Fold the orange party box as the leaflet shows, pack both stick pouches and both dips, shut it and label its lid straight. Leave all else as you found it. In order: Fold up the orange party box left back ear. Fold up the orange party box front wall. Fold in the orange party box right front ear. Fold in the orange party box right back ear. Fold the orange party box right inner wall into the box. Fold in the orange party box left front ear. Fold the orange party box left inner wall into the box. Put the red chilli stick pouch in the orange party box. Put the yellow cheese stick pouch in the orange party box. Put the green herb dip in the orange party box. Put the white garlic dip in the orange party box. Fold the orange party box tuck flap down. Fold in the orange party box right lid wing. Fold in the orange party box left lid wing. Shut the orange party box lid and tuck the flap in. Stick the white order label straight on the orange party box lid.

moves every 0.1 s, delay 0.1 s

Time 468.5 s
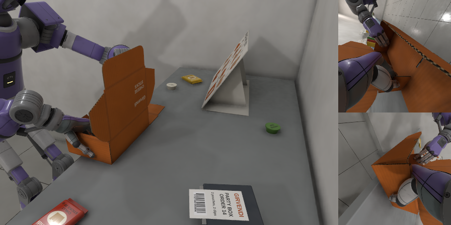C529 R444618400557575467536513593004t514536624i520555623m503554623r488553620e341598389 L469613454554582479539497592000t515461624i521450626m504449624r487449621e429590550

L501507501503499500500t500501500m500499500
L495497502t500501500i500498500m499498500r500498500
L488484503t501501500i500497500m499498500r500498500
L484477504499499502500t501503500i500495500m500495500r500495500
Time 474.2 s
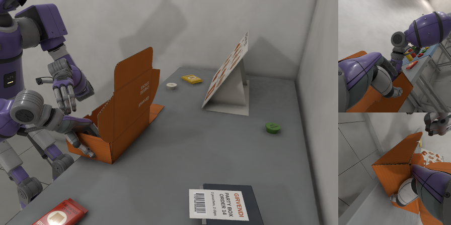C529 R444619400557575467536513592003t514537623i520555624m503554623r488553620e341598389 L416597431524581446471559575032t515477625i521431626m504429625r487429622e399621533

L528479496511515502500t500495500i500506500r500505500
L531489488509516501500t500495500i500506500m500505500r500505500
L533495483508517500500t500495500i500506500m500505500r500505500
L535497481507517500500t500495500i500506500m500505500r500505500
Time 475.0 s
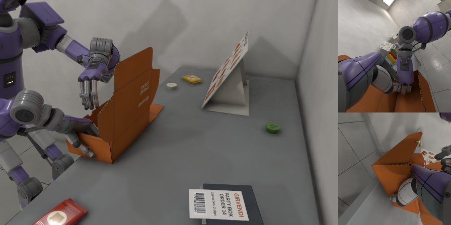C529 R444619400557575467536513592003t514537623i520555624m503554623r488553620e341598389 L440590422503592460510539591008t515466625i521445626m504441625r487441622e426596524

L522507460508513498500t500495500m500505500r500506500
L516511456508511498500m500505500r500505500
L512513456507509498500t500496500m500505500
L507516469505505498500t500497499i500502500m500501500e492471465
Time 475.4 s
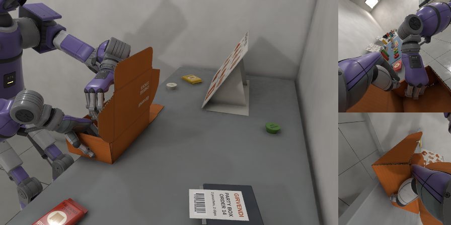C529 R444619400557575467536513592003t514537623i520555624m503554623r488553620e341598389 L448593406497596471528529592000t515461625i521449625m504447625r487448622e428580505

L503517485t501485495i499509497m500504498e498486487
L503518495501500499500t503472486i498518492m500507495e501496500
L503518499t506462477i497524487m500511493
L502513499t505471484i498519490m500508496
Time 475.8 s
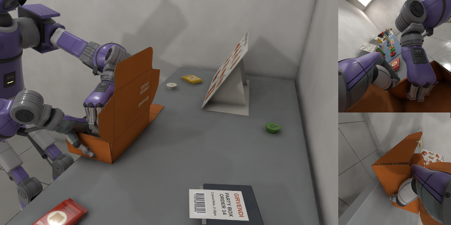C529 R444619400557575467536513592003t514537623i520555624m503554623r488553620e341598389 L449599400498597474532525591000t514455623i521449626m504450624r487449622e425572496

Lt504482491i499514494m501504499
Lt503492496i500509497m502501500r500504500
Lt502500499i500504499m501499501
Lt500503500i499502499m500498500
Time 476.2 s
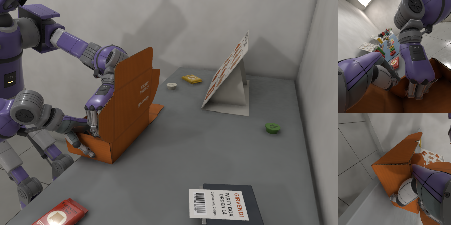C529 R444619400557575467536513592003t514537623i520555624m503554623r488553620e341598389 L449601400498596474532525591000t514454622i523450626m503450624r487450622e425573496

L500503499t500502500i499501500m500498501
L500503498
R498518500 L500504497e501497501
L501506498m500501500e502497502
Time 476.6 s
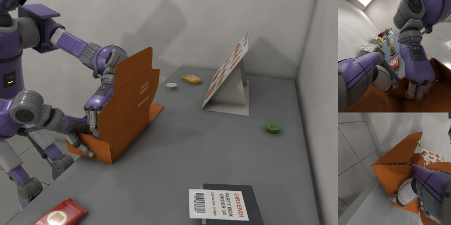C529 R444619400557575467536513592003t514537623i520555624m503554623r488553620e341598389 L449601400498596474532525591000t513459623i522451625m504448625r487453622e425573496

R498519500 L501508499e501500502
L501510499
R498520500 L501512499
R498521500 L501514499
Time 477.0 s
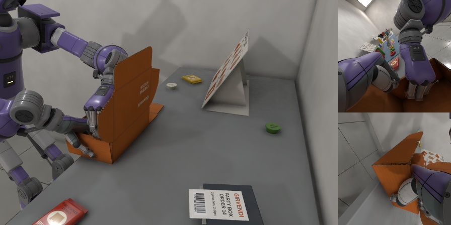C529 R444619400557575467536513592003t513537623i520555624m503554623r488553620e341598389 L449601399498596473532526591000t513459623i522451625m503449625r487453622e426572496

hold
Lr500496500
hold
L501514499t501498499
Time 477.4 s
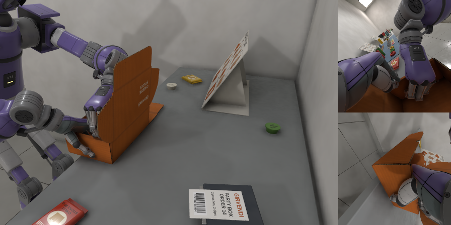C529 R444619400557575467536513592003t513537623i520555624m503554624r488553620e341598389 L449601399498596473532527591000t513459623i522451625m503449625r487451622e426572496

hold
hold
L502516500
L502520500
L502523501
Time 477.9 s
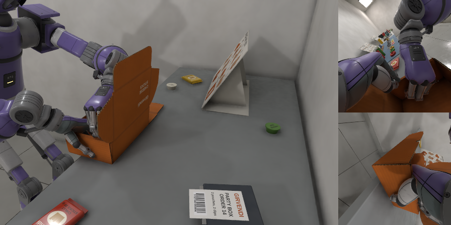C529 R444619400557575467536513592003t513537623i520555624m503555624r488553620e341598389 L449601399498596472532527591000t513459623i522451625m503449625r487449622e426573497

L502526502
L502527502t501497500
hold
L502526501
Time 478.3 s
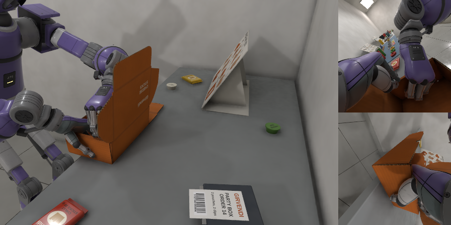C529 R444619400557575467536513592003t513537623i520555624m503555624r488553620e341598389 L449601400498596471531528591000t513459623i522450626m503449625r487449622e426573497

hold
L502525500t502498499
R499520501
hold
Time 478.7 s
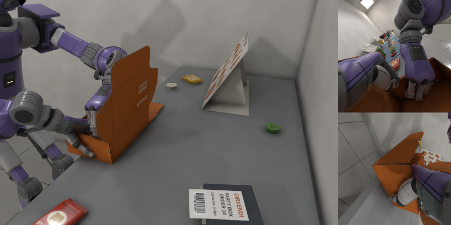C529 R444619400557575467536513592003t513537623i520556624m503555624r488553620e341598389 L449601400497596471531528591000t513458623i522450626m503449625r487449622e426573497

hold
R502503498500500500500
Lt501497500
Li499502500
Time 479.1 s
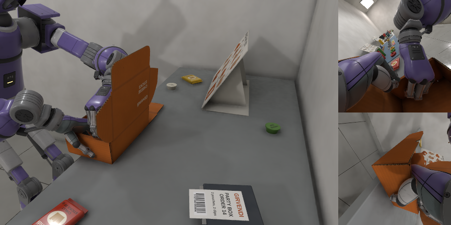C529 R444618400556576467536513592003t514538623i520556624m503555624r488554621e341598389 L449601400497596471531528591000t513458623i522450626m503449625r487449622e426573497

R502504499
R502502499
Lt502497499m501501499
Rt506539478i500479490m501490495r501496499
hold
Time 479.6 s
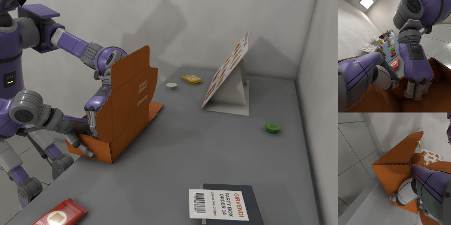C529 R444618400557575467536513592003t514538623i519556624m503555624r488554621e341598389 L449601400497596471532528591000t513458623i521450625m504449625r487449622e426573497

Rt505534483i500482492m501492496 Lt502497499i500501500
Rt502515494i501492497m501496498r500499499 L503519501t501506501i501492502m499492502r500492502
Rt501500500i501500500m500501500r500501500 L503511502t501529504i502471504m499476504r499472504
Rt500499500i501501500 L503504502t501544502i502452501m500456502r499459502
Rt500499500i500502500m499502500r500502500 L502496502501499500500t501544499i503452499m500454499r500459498
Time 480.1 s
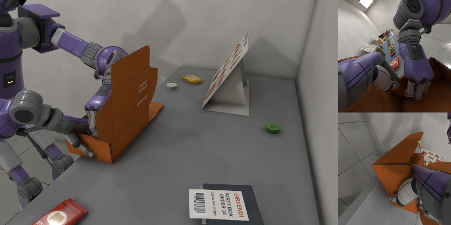C529 R444618400557575467536513592005t514536624i520557624m504556624r488554621e341598389 L449601401497596473532527591006t514465625i522446627m504443626r487440624e426573498

R500507501500500501500t500500499i500502500m500503500r500503500 L499488511500497500500i500460494m501464496r502474496
R497512502500499501500t500497499i500504500m500505500r499506500 L499483526500493500500t501512498i498484496m500486497r501486497
R497509502t500489500i501513501m500511501r500510500 L498486537501491501500i497494498m500497499
R499505500t501481501i501521501m500515501r500515501 L497489541501490502500i498499500m500502501
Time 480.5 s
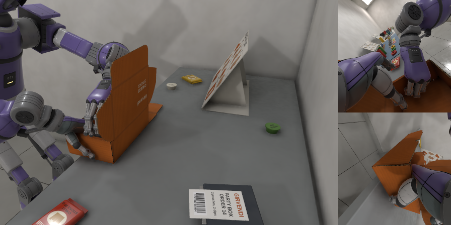C529 R444619400557575468535513593012t514533623i519559624m504560624r488559621e341598389 L450596408499596473525526593096t515509624i522398625m504396625r487398622e431576510

R500501499t501475500i502531500m500518501r500518501 L495491542501490502500e511508550
R500497500t501477499i502534498m500517500r500520501 L494493543500490502500i500499500m500501500
R498489502503502502500t500490500i503529497 L491495543501490502500
R496479503508505504500t500499500i502518497 L489499541502491502500
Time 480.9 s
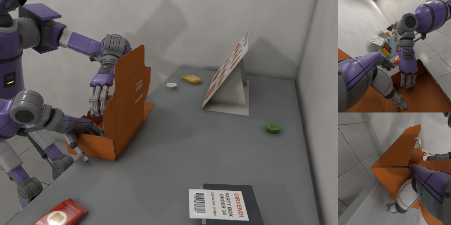C529 R444618400556576468535513593065t515507623i521592624m503580625r488580622e341597388 L447593426501597474510526596096t515508624i521397625m504398625r487397622e435579530

R493473504512508506500t500504501i500494502m501502500 L487500541502491501500
R492472505514509507500i499485503 L486502540502491501500
R493472505515510507500i499484503 L485502541502492502500
R494475505514511507500i499491501 L485502541503492502500
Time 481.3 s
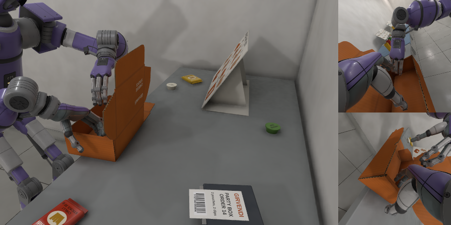C529 R441608402548584475543502590065t515509624i522593624m504584625r488585622e343594387 L442592441504597476498524597095t515509624i521399626m504398625r487397622e434581544

R498483506512513507500 L486502541503491501500
R502492507509515506500 L486503541503491501500
R505498507507517506500 L486503541502492501500
R506500506507517506500 L486505541502492501500
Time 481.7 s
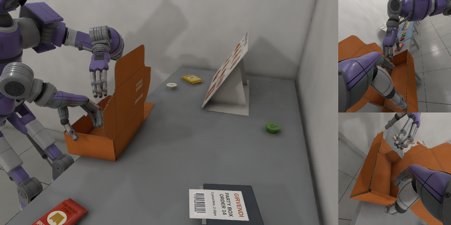C529 R439601405535592483560491580060t515509624i521585625m504584625r488585622e346592387 L436593459505598480485521597095t515509624i521399626m504398625r487397622e430581560

R506500506506517506500 L491513537502492501500e482491541
R506500506506517506500 L496523533502493501500
R507500506506518506500 L500531530501495501500
R507501506506518506500 L502533527500495501500
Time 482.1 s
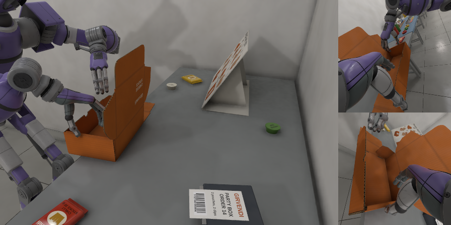C529 R441601407523596485579491561060t515509624i521585625m504584625r488585622e350592389 L432598475507598483474519595095t515509624i521399626m504398625r487397622e422578578

R506501507506517506500 L502523518500497500500
R506500507506517506500 L501510508
R506501505506517506500
R506502505506517506500
